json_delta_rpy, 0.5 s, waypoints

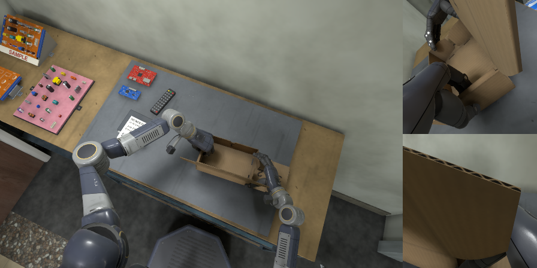R 511 -97 933, 13 72 -68, 97 6 24, 96, tips 16 -17 120, 21 111 121, 6 113 122, -12 115 118, -28 108 100. L 520 114 915, 2 -5 -100, 0 100 -5, 4, tips 17 -33 123, 23 -52 123, 7 -51 121, -10 -44 56, -22 -42 51. Base. Camera 196 -1 1949, 35 14 -93, 37 -93 0

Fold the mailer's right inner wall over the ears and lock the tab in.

{"right": {"position": {"x": -0.8, "y": 1.1, "z": -6.5}, "rotation": {"roll": 0.1, "pitch": 1.4, "yaw": 0.2}, "thumb": {"thumb_x": -3.1, "thumb_y": 2.3, "thumb_z": 0.1}, "index": {"index_x": -0.1, "index_y": 0.1, "index_z": 0.0}, "middle": {"middle_x": -14.3, "middle_y": 0.4, "middle_z": -1.4}, "ring": {"ring_x": 6.9, "ring_y": -16.7, "ring_z": 4.0}, "little": {"little_x": -1.4, "little_y": 3.4, "little_z": -2.7}}, "left": {"position": {"x": 0.7, "y": 2.5, "z": 1.6}, "rotation": {"roll": -6.0, "pitch": 1.0, "yaw": 1.0}, "grip": 0.00, "thumb": {"thumb_x": 4.0, "thumb_y": -38.0, "thumb_z": -20.0}, "index": {"index_x": -2.7, "index_y": 10.8, "index_z": -5.5}, "middle": {"middle_x": -1.1, "middle_y": 6.9, "middle_z": -4.5}, "ring": {"ring_x": 0.0, "ring_y": 1.3, "ring_z": 0.0}, "little": {"little_x": 0.4, "little_y": 0.0, "little_z": 0.0}}, "base": {"forward": -0.1, "left": 0.1, "turn_left": 0.0}}
